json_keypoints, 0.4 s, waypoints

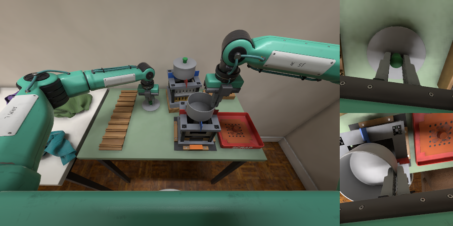R 473 -177 220, 0 0 -100, -1 -100 0, 4. L 671 117 27, 0 0 -100, -2 -100 0, 22. Base. Head 0 50. Camera 133 -1 571, 64 0 -77, 0 -100 0
{"right": {"points": [473.5, -176.6, 339.6, 473.1, -164.7, 219.6, 472.8, -189.1, 219.7]}, "left": {"points": [671.4, 117.0, 147.3, 671.0, 96.0, 27.3, 671.7, 138.3, 27.4]}, "base": [0.0, 0.0, 0.000], "head": [-0.001, 0.874]}

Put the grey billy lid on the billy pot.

{"right": {"points": [473.6, -176.5, 336.7, 473.2, -166.5, 216.7, 473.0, -186.5, 216.7]}, "left": {"points": [671.2, 117.6, 147.8, 671.3, 107.5, 27.8, 671.7, 127.5, 27.8]}, "base": [0.1, -0.1, 0.000]}
